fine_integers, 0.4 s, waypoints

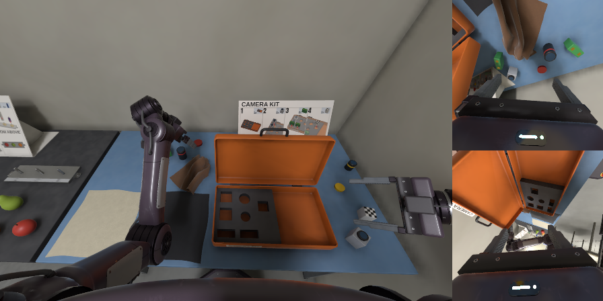R 302 -326 275, 35 74 -57, -90 9 -43, 85. L 598 173 195, 35 -24 -91, 58 81 0, 110. Base. Head 0 49. Camera 132 -2 661, 66 0 -75, 0 -100 0
30233,-32626,27472,-16367,14675,3306,8533,59784,17315,19526,8307,25888,-1806,11000,0,0,0,-11,8504

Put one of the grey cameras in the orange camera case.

29917,-34680,25440,-16027,17142,3064,8233,59781,17319,19527,8304,25884,-1824,11000,-7,-14,-5,4,8519
